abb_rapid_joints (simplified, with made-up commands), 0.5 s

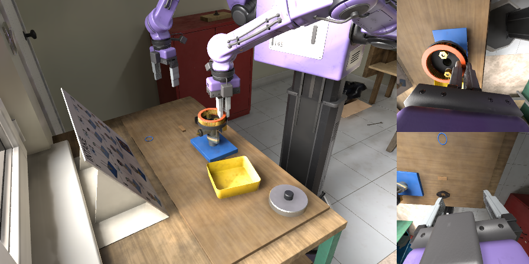R joints 161 10 -15 121 4 -44 0, 415 -354 193, 0 0 -100, 0 -100 0, 94. L joints 118 -1 59 95 100 71 -60, 409 -73 146, 0 0 -100, -86 50 0, 11. Torso joints 762. Base. Camera 1010 465 606, -56 -62 -55, -71 70 -6
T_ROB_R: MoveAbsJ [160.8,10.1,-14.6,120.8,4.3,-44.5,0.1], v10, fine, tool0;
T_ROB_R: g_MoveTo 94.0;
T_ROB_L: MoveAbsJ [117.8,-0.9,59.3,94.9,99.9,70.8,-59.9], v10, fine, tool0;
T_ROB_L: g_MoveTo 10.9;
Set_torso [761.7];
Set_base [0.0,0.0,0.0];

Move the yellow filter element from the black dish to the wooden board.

T_ROB_R: MoveAbsJ [160.7,10.1,-14.5,120.7,4.3,-44.5,0.2], v10, fine, tool0;
T_ROB_L: MoveAbsJ [122.1,3.4,61.5,95.8,101.6,76.2,-65.4], v100, fine, tool0;
T_ROB_L: g_MoveTo 0.0;
Set_base [0.2,0.0,0.0];
